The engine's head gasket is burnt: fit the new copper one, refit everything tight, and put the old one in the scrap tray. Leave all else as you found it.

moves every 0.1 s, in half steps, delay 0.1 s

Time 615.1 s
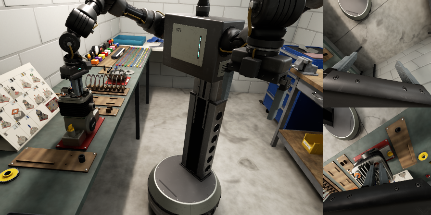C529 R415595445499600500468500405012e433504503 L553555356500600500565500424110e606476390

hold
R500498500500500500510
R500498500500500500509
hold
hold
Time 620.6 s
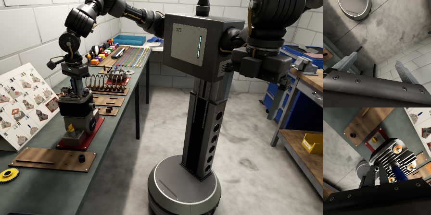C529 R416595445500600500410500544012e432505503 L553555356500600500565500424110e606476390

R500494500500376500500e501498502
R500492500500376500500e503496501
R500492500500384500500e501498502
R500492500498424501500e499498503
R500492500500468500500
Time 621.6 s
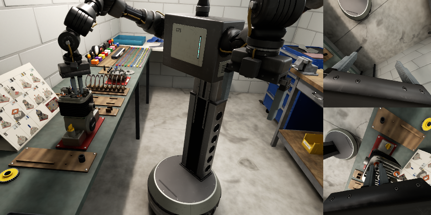C529 R415594445500600501419500442012e432506503 L553555356500600500565500424110e606476390

R501466502500504500500
R502440508498520501500
R502424520500540500500
R504420549500558500500
R507430578499568498500e474452582
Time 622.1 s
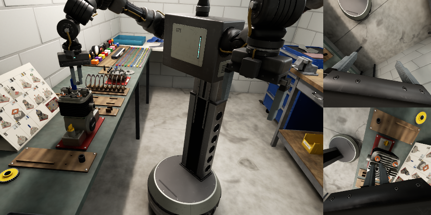C529 R416582448499600500410500457012e433500506 L553556355500600500565500424110e606476390

R506456603499572498500e464458609
R509480617499572498500e464466615
R508496621502572499500e469478617
R510500621502572499500e471490617
R512502620502572499500e473502616
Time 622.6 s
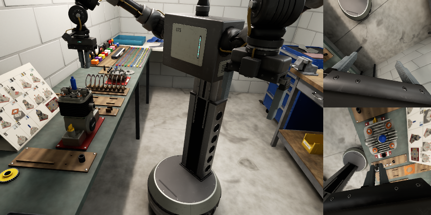C529 R417574474499600500401500517012e425490532 L553555356500600500565500424110e606476390

R511504618502572499500e482498618
R509516617501570497500e492500610
R508532615501572497500e491514606
R509560598500572500500e482538588
R506582576500572500500
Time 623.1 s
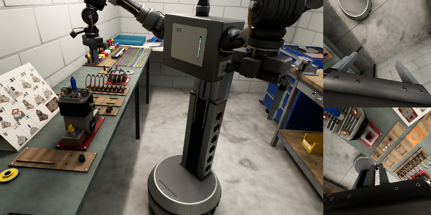C529 R419580504500600500434500575012e420493564 L553555356500600500565500424110e606476390

R505606547502572499500
R501614523502574499500
R500618506500572500500
R501618502500570500500
R501618502498556501500
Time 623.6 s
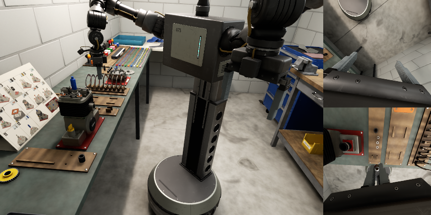C529 R420605511500600500483500599012e413508566 L553555356500600500565500424110e606476390

R501620502498540501500e477596482
R500618500498520501500e481598487
R500618500e487592481
R499612498e493588484
R500602500e496586489 Le500500500
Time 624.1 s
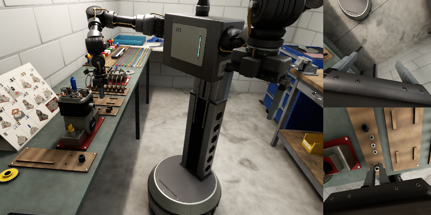C529 R420634511501600500508500600012e408530562 L553555356500600500565500424110e606476390

R500580500e500570494
R500556500e501542496
R500536500
R500524500
R500512500
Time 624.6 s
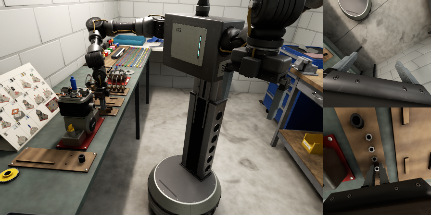C529 R420651511500600500507500600012e408545559 L553555356500600500565500424110e606476390

hold
hold
hold
R500502500500500500510
hold
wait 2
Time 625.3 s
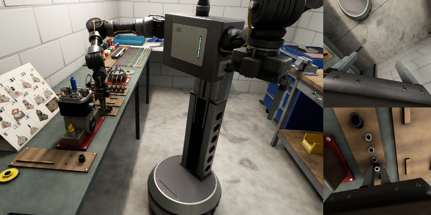C529 R420652511500600500507500600022e408546559 L553555356500600500565500424110e606476390

R500490500
R502474499
R502448499
R501426502
R500406500
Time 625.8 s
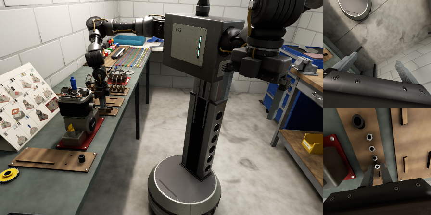C529 R420647511500600500507500600022e408543560 L553555356500600500565500424110e606476390

R500392500
R500384500502500499500e506422517
R500382500e508420518
R500382500502500499503e513422515
R500382500e518416515
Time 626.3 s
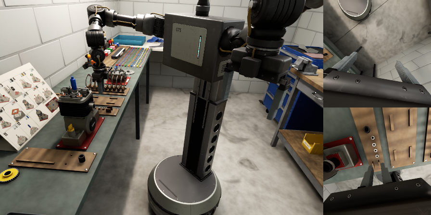C529 R420621511500600500507501600022e409526565 L553555356500600500565500424110e606476390

R499382496e522410510
R498382488e528402501
R497388478e532406489
R492390463e532414477
R486400444500500500504e532424456
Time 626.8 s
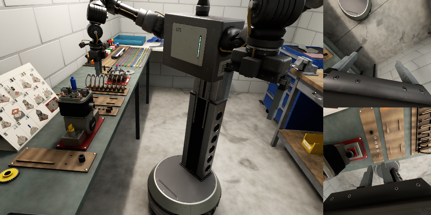C529 R419592509500600500507500600025e415504567 L553555356500600500565500424110e606476390

R482416426e527438434
R478436408500500500505
R474458395
R473478387
R473492387
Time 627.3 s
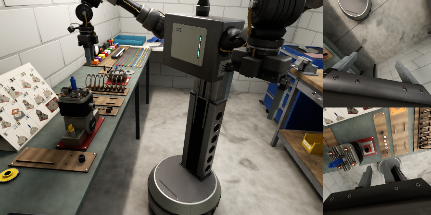C529 R415573490500600500507500600030e421491551 L553555356500600500565500424110e606476390

R473498385
R472502387
R474518395
R478544414
R485572442
